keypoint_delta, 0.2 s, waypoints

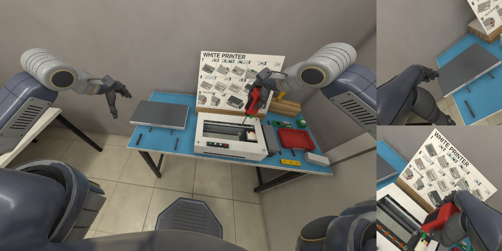R 261 343 375, -4 100 1, -4 -1 100, 36, tips 15 20 124, 21 71 125, 4 72 125, -13 69 121, -28 67 109. L -267 355 371, 0 100 0, -15 0 -99, 96, tips 15 12 123, 21 -105 125, 4 -106 125, -12 -107 122, -28 -104 102. Base. Camera 1427, 0 80 60, 100 0 0

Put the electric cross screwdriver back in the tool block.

R591504531496499516503500487t500528492i500485497m500492497r501496500l500500500 L499501500t500500501i501499500m500500500r500500500l500500500 B500500500
